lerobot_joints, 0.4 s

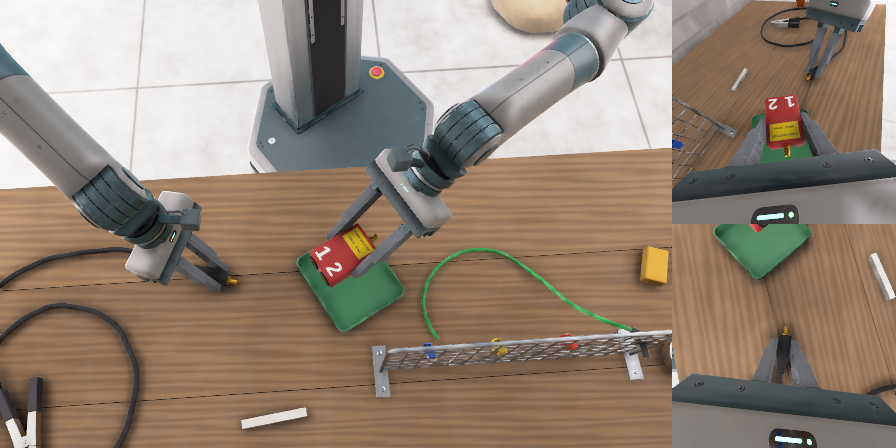R joints 27 113 -57 119 109 -37 -32, 386 -571 19, 30 21 -93, 56 -83 0, 23. L joints 81 -10 -84 80 86 -49 -9, 510 -388 92, -6 -72 -69, -100 9 0, 60. Torso joints 599. Camera 742 -584 922, -31 23 -92, 61 79 -1
{"right_j1.pos": 27.1, "right_j2.pos": 112.7, "right_j3.pos": -57.1, "right_j4.pos": 119.2, "right_j5.pos": 109.0, "right_j6.pos": -37.1, "right_j7.pos": -32.0, "right_grip.pos": 18, "left_j1.pos": 80.6, "left_j2.pos": -9.7, "left_j3.pos": -84.4, "left_j4.pos": 79.7, "left_j5.pos": 85.6, "left_j6.pos": -49.3, "left_j7.pos": -8.6, "left_grip.pos": 47, "t1.pos": 598.7}

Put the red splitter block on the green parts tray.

{"right_j1.pos": 26.5, "right_j2.pos": 112.5, "right_j3.pos": -56.5, "right_j4.pos": 119.2, "right_j5.pos": 108.1, "right_j6.pos": -37.4, "right_j7.pos": -31.1, "right_grip.pos": 33, "left_j1.pos": 80.5, "left_j2.pos": -9.6, "left_j3.pos": -84.4, "left_j4.pos": 79.8, "left_j5.pos": 85.7, "left_j6.pos": -49.2, "left_j7.pos": -8.6, "left_grip.pos": 39, "t1.pos": 598.8}
